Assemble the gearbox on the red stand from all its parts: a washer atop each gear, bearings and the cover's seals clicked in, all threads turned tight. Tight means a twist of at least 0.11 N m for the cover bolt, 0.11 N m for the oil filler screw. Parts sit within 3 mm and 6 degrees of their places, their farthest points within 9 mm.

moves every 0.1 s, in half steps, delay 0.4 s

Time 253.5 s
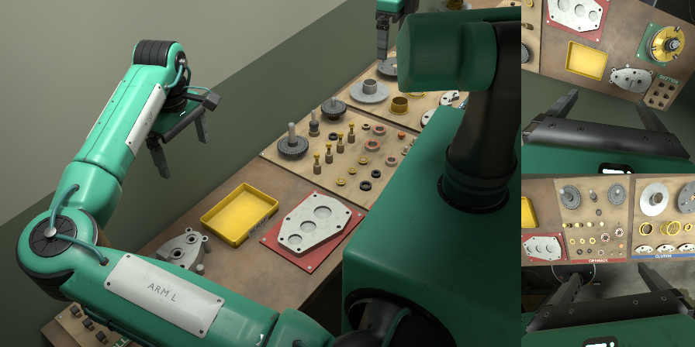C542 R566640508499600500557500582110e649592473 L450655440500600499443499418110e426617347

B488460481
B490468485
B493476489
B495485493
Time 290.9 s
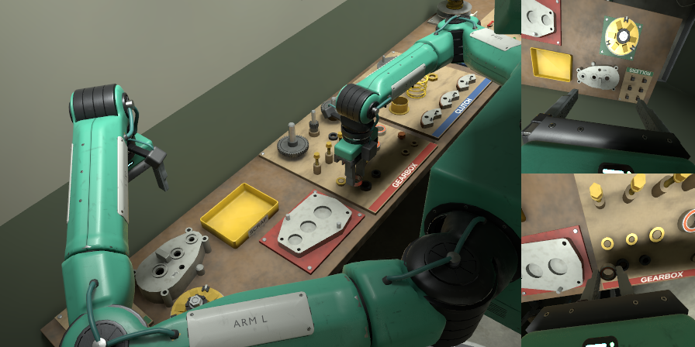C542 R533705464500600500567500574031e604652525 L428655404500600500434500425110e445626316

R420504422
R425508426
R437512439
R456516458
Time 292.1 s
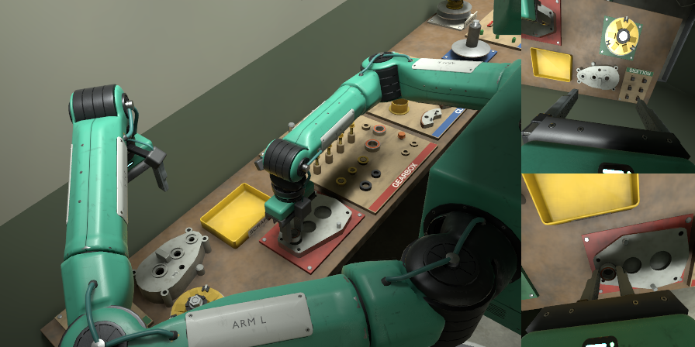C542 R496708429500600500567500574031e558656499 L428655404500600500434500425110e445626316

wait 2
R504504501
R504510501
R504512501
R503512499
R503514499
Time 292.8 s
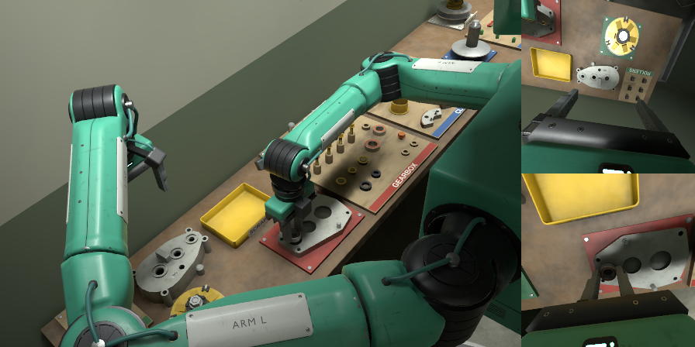C542 R496708429500600500567500574031e558656499 L428655404500600500434500425110e445626316

R502520501
R501524503
R502522501
R502524501
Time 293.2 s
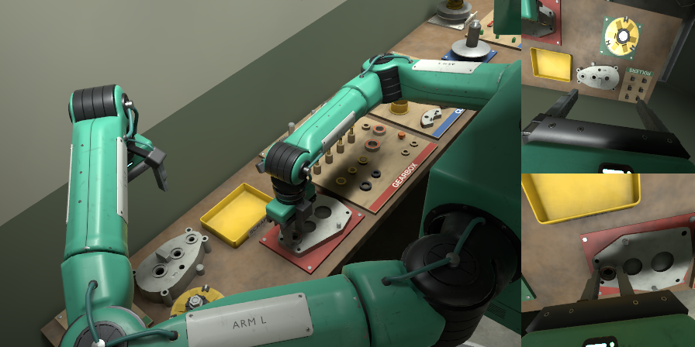C542 R496711429500600500567500574031e559657499 L428655404500600500434500425110e445626316

R502522501501500498500
hold
hold
R502510501
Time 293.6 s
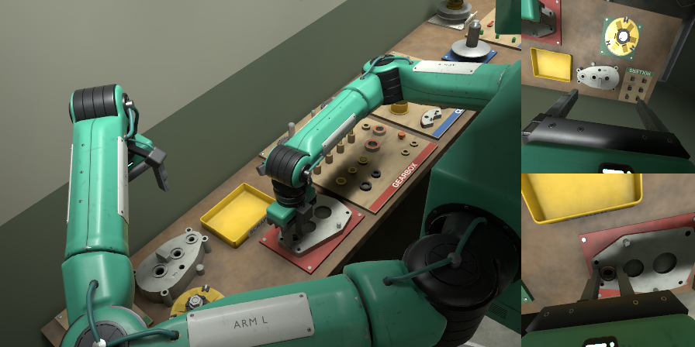C542 R496712429499600500567501574031e559658499 L429655404500600500434500425110e445626316

R502502501500500500510
R502500501500500500509
hold
hold
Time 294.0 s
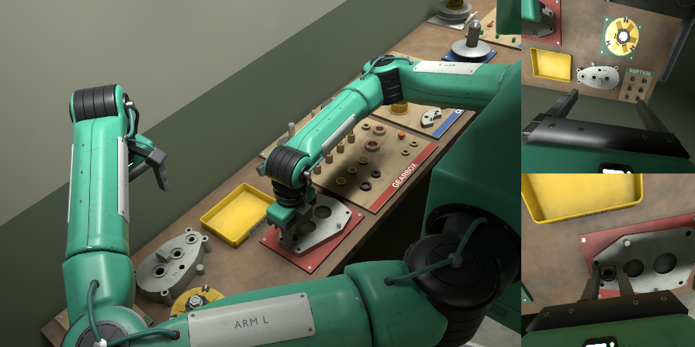C542 R496712429500600500567500574031e558658498 L429655404500600500434500425110e445626316

hold
R503490499
R503482499
R503482499
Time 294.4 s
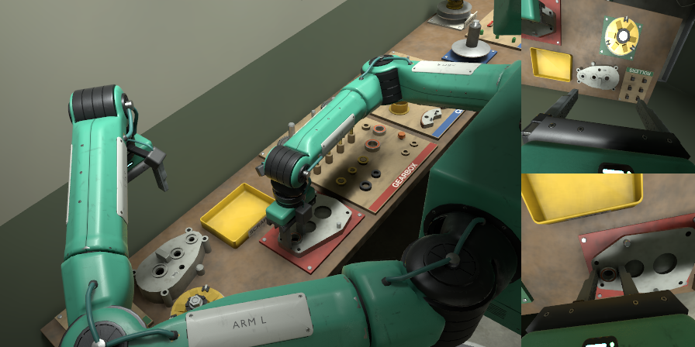C542 R496712429500600500567500574040e559658499 L428655404500600500434500425110e445626316

hold
hold
R503500499500500500480
hold
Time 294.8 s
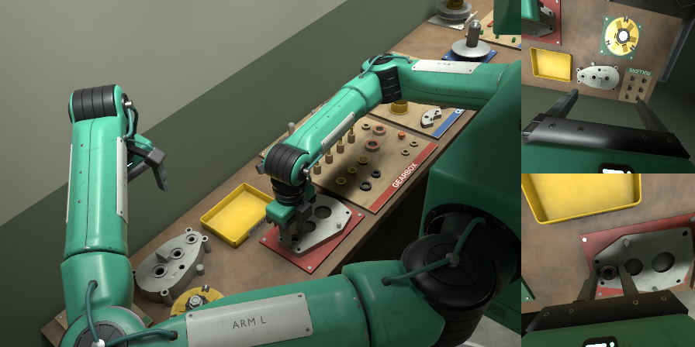C542 R496711429500600500567500574040e558657499 L428655404500600500434500425110e445626316

hold
hold
hold
R503508499
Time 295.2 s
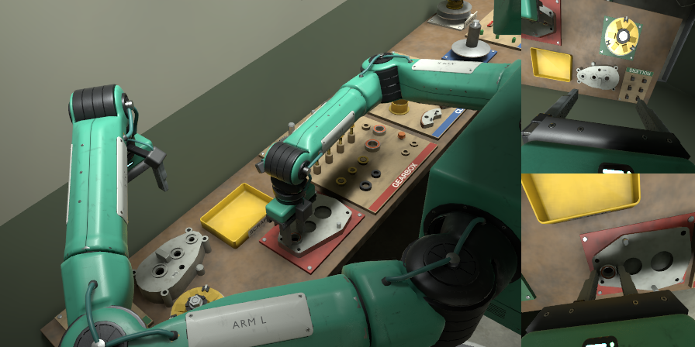C542 R496710429500600500567500574027e558657499 L428655404500600500434500425110e445626316

R503520499
R503528502
R503538502
R503540502
hold
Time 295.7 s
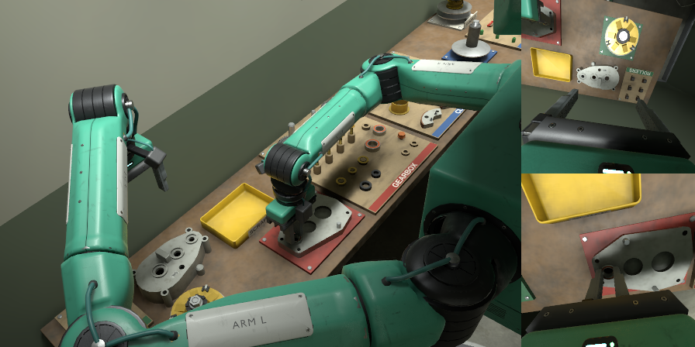C542 R496711429500600500567500574020e558657499 L428655404500600500434500425110e445626316

hold
hold
R503516502
R506494506
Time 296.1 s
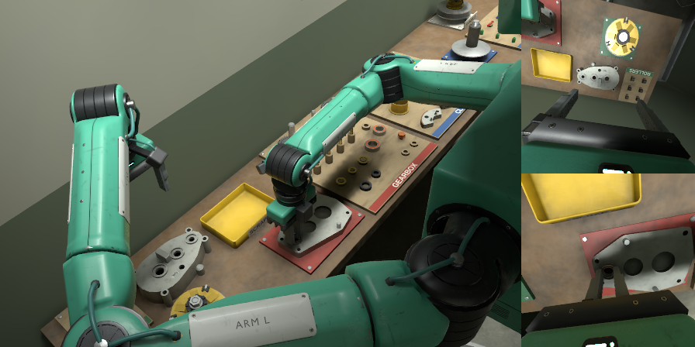C542 R496711429499600500567500574020e558657499 L429655404500600501434500425110e445626316

R521478526
R538466552
R555470573
R562482587
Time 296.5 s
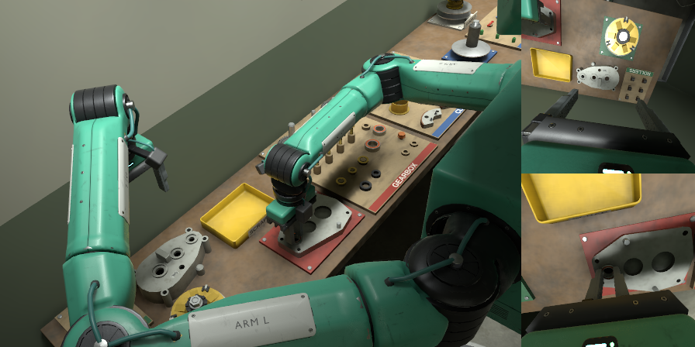C542 R496711429500600500567500574020e558657498 L428655404500600500434500425110e445626316

R565488594
R565492594500500500534
R564494591
R565494594
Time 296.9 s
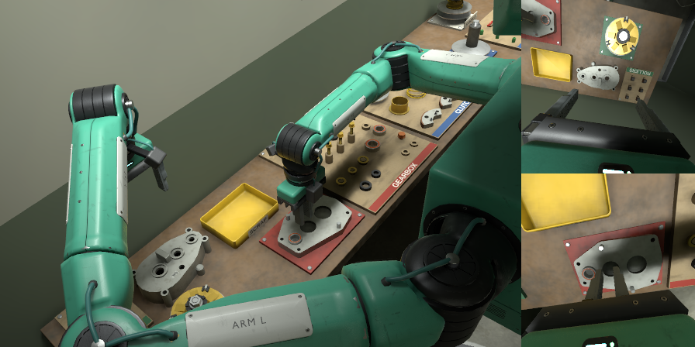C542 R504706440500600500567500574020e566654506 L429655404500600500434500425110e445626316

R565494594
R565498594
R565500594
R564500591
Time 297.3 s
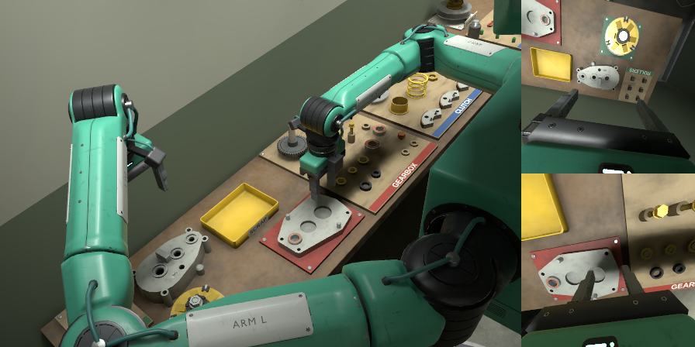C542 R519704462499600500567500574054e592651521 L428655404500600500434500425110e445626316

R564500591
R565500594
R565500594
R563502593
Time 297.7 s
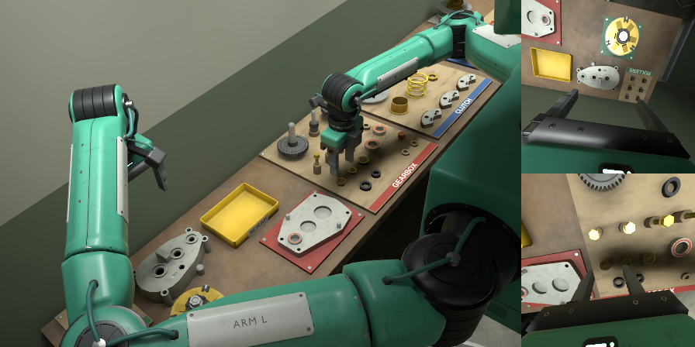C542 R530704480499600500567500574054e609649526 L428655404500600500434500425110e445626316

R563504593
R561506592
R559508588
R555512580
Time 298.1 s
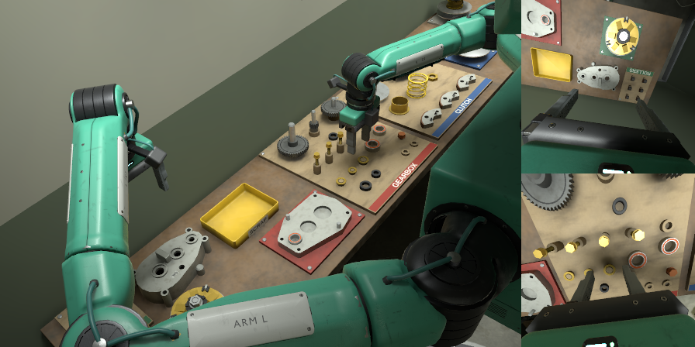C542 R544704499500600500567500574054e630646528 L429655404500600500434500425110e445626316

R540516558
R526516537
R513510516
hold
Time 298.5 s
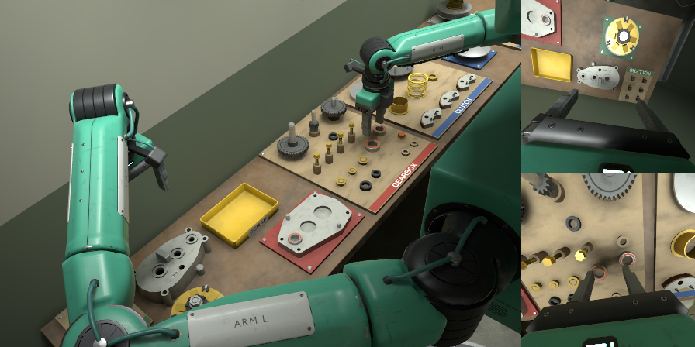C542 R556706518500600500567500574054e648644526 L429655404500600500434500425110e445626316

hold
hold
R499506497
R501518496
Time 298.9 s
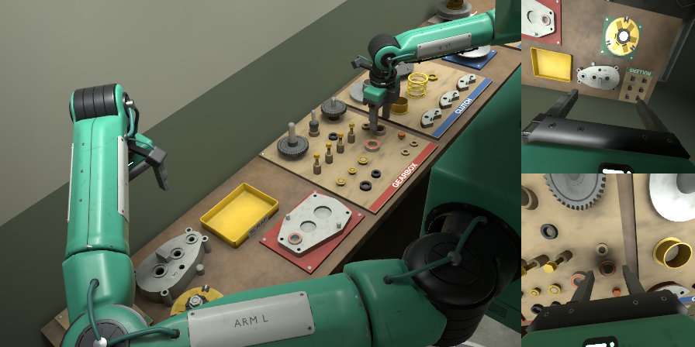C542 R561709525500600500567500574054e654643525 L429655404500600500434500425110e445626316

R501526496
R501524498
R501516498500500500470
hold
hold
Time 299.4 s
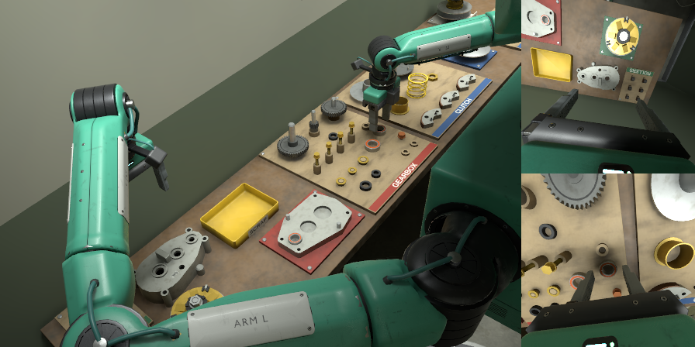C542 R561711525500600500567500574054e654644525 L429655404500600500434500425110e445626316

hold
hold
hold
hold
